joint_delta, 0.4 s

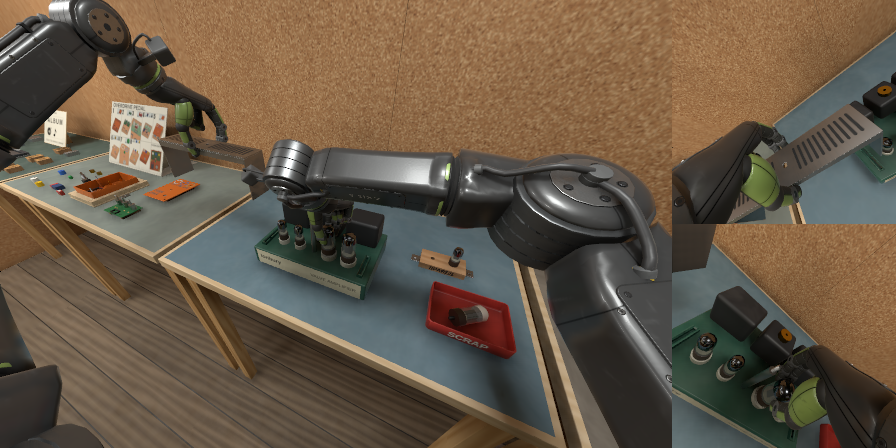R joints 110 -11 -94 75 -106 95 -87, 481 134 127, 1 -8 -100, 98 -17 2, 23, tips 16 25 124, 24 64 125, 6 62 125, -10 43 56, -22 42 51. L joints 129 60 -99 69 100 -83 0, 533 429 284, 0 0 -100, -98 18 0, 51, tips 15 -13 124, 24 -79 126, 6 -80 125, -10 -43 55, -22 -42 51. Torso joints 322. Camera 106 25 446, 78 19 -60, 24 -97 0

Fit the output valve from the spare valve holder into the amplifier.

R486500487506493491510485t503530490i497485495m500485493r500500501l500500500 L499497500495501500498485t501487498i499507499m500506499r500501500l500500500
